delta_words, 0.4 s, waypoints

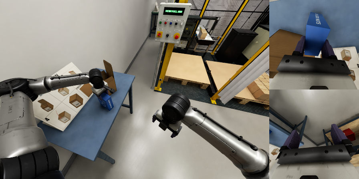R 145 452 174, 0 100 0, 72 0 -69, 94. L -227 519 419, 0 100 0, -58 0 -82, 49. Base. Camera 658, 0 74 68, 100 0 0

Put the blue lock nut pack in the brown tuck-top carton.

R right 0 L left 3 up 69 away 1 ccw 9 close 4 B500500500
